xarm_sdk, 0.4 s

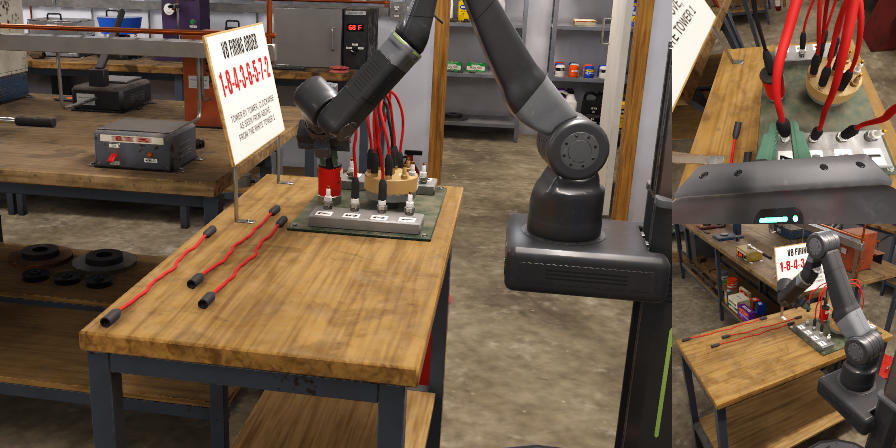R 569 -104 154, 4 -72 -70, -100 -4 -1, 17. Base. Camera 190 1677 576, 19 -94 -30, -98 -20 2
arm.set_servo_cartesian([568.5, -104.5, 154.4, -179.1, -46.0, -88.1])
arm.set_gripper_position(132)
base.move(0.0, 0.0, 0.0)

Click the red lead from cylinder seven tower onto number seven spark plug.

arm.set_servo_cartesian([572.0, -112.9, 121.5, -178.8, -46.4, -87.8])
arm.set_gripper_position(3)
base.move(-0.2, 0.1, 0.0)
